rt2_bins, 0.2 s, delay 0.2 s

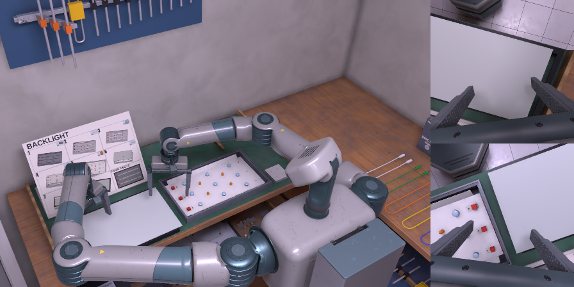R 632 177 85, 1 6 -100, 46 89 6, 128. L 610 483 98, 2 -7 -100, -41 91 -7, 128. Base. Camera -538 704 1393, 65 -41 -64, -51 -86 2

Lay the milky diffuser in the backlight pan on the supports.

0 126 138 119 129 128 145 0 129 133 118 127 127 115 0 128 128 128
